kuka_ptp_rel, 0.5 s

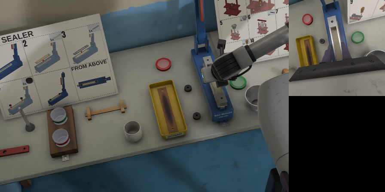R joints 36 105 -103 135 -121 76 106, 659 162 110, 53 1 -85, 0 -100 -1, 27. Torso joints 657. Camera -313 453 1384, 60 -3 -80, -19 -98 -10

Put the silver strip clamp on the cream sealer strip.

PTP_REL {A1 -0.37, A2 -0.87, A3 -1.35, A4 -0.25, A5 -1.53, A6 -0.14, A7 0.47}
GRIP(0.0)
